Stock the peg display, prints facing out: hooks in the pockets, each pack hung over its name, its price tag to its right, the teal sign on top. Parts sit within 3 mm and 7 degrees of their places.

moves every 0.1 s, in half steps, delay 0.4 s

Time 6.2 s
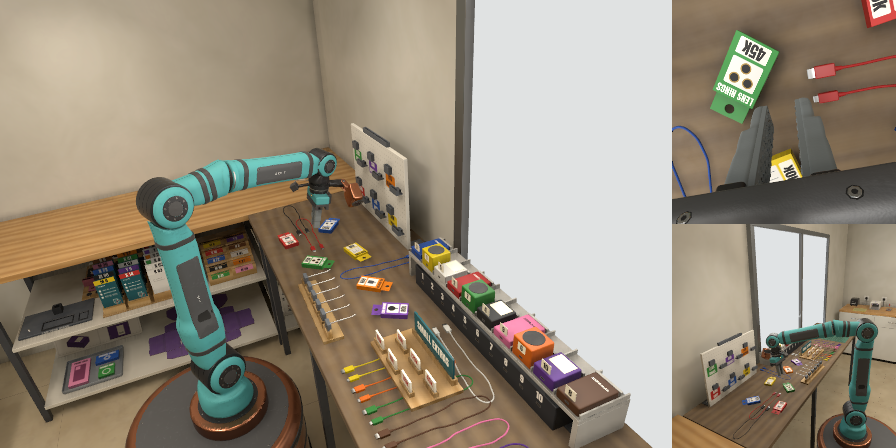C528 R457708627477597493468499595019

R511522365492498517500
R509516393
R508514425
R504510455
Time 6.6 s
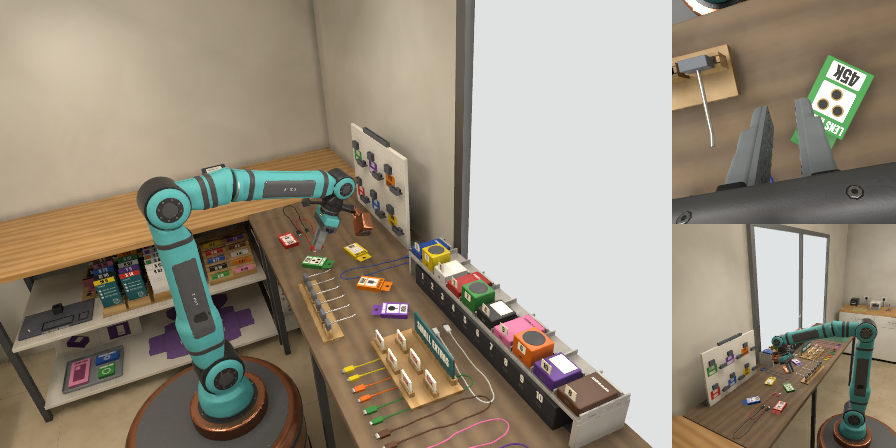C528 R459714602455588487471499596019

hold
hold
R500498497500500500500
R498498499
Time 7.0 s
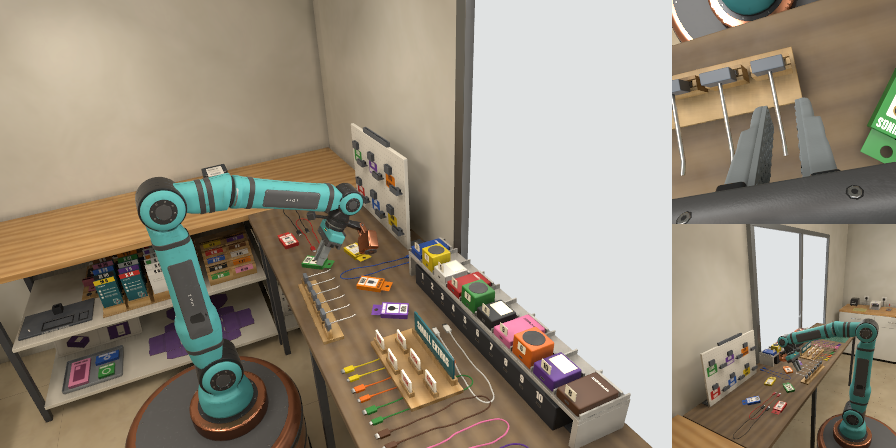C528 R460717585451586485470499595019

hold
R498500499
R496510499
R491522498
